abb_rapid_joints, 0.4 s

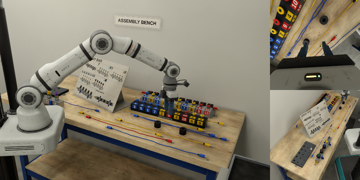R joints -6 50 69 0 61 -4, 726 72 125, -1 0 -100, 17 -99 0, 50. Torso joints 547. Base. Camera 426 -1151 741, 9 92 -38, 100 -9 1
MoveAbsJ [-6.2,49.8,69.3,-0.2,61.4,-3.5], vmax, fine, tool0;
g_MoveTo 50.3;
Set_torso [547.0];
Set_base [0.0,0.0,0.0];

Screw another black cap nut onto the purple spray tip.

MoveAbsJ [-3.3,67.5,42.7,-0.2,69.9,-30.5], vmax, fine, tool0;
Set_base [0.1,0.0,0.0];
